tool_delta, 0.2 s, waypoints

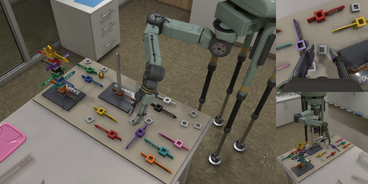R -12 983 798, -36 90 -25, -57 0 82, 48. Base. Camera 1802, 0 72 70, 100 0 0

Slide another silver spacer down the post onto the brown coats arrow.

R490501520500500500500 B500500500
